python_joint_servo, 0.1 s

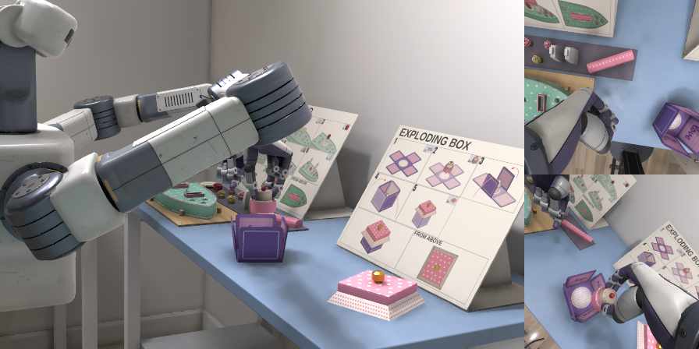R joints 121 21 -99 103 -95 70 -113, 522 31 144, 0 0 -100, 94 33 0, 28, tips 15 24 124, 24 67 125, 6 68 125, -10 41 57, -22 41 52. L joints 104 51 -90 80 111 -98 78, 550 252 111, -46 -61 -65, -52 -40 75, 0, tips 21 -44 81, 18 -47 124, 6 -44 74, -10 -40 66, -22 -38 59. Torso joints 466. Base. Camera -92 -1220 434, 43 88 -18, 90 -43 4
right.servo_j([2.112, 0.361, -1.730, 1.798, -1.657, 1.213, -1.969])
right.gripper.move(0.028)
right.move_thumb(0.015, 0.024, 0.124)
right.move_index(0.024, 0.067, 0.125)
right.move_middle(0.006, 0.068, 0.125)
right.move_ring(-0.010, 0.041, 0.057)
right.move_little(-0.022, 0.041, 0.052)
left.servo_j([1.821, 0.887, -1.575, 1.391, 1.938, -1.705, 1.354])
left.gripper.move(0.000)
left.move_thumb(0.021, -0.044, 0.081)
left.move_index(0.018, -0.047, 0.124)
left.move_middle(0.006, -0.044, 0.074)
left.move_ring(-0.010, -0.040, 0.066)
left.move_little(-0.022, -0.038, 0.059)
torso.move(0.466)
base.move(0.000, 0.000, 0.000)

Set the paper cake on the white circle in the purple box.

right.servo_j([2.067, 0.317, -1.715, 1.740, -1.657, 1.158, -2.081])
right.gripper.move(0.014)
right.move_thumb(0.015, 0.030, 0.123)
right.move_index(0.024, 0.064, 0.125)
right.move_middle(0.006, 0.065, 0.124)
right.move_ring(-0.011, 0.042, 0.057)
right.move_little(-0.021, 0.041, 0.052)
left.move_middle(0.006, -0.043, 0.074)
left.move_ring(-0.010, -0.040, 0.067)
